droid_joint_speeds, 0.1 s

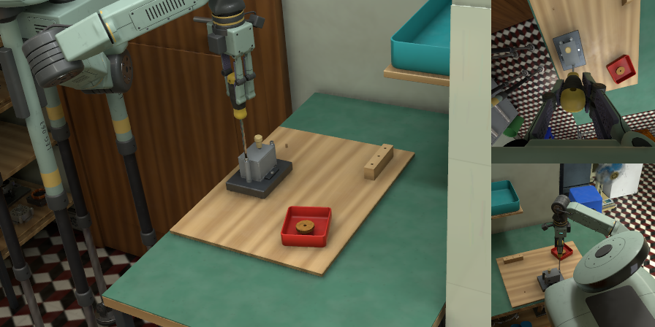R joints 68 117 -66 106 -57 103 -25, 627 -40 261, 0 0 -100, 96 -29 0, 31. Torso joints 610. Base. Camera 1503 -1284 1008, -49 70 -52, 85 52 -11

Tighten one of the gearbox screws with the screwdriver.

[0.01, 0.04, -0.04, -0.04, 0.02, -0.02, 2.14, 1.00, -0.003, 0.000, 0.000, 0.00]
